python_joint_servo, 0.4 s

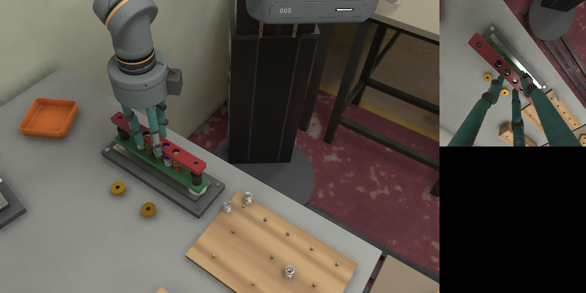R joints 49 -10 34 123 -6 26 -98, 406 -312 117, 0 0 -100, -79 62 0, 41. Torso joints 840. Base. Camera 940 -192 737, -64 2 -77, 3 100 0
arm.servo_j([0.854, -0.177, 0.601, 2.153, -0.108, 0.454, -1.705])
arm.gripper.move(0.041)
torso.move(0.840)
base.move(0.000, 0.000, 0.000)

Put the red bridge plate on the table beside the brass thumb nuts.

arm.servo_j([0.846, -0.168, 0.611, 1.970, -0.165, 0.659, -1.758])
arm.gripper.move(0.033)
